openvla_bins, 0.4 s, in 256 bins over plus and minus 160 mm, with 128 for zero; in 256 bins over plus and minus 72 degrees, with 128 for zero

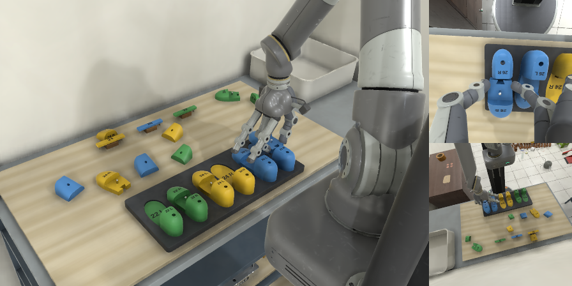R 174 -4 1199, 3 85 53, -77 36 -53, 42, tips 0 -34 175, 30 126 156, 0 32 177, -30 126 155. Base. Camera 781, 3 -81 -59

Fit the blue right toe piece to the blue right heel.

127 135 133 128 127 128 46 128 128 128 128 128 128 128 128 128 128 128 128 128 128 128
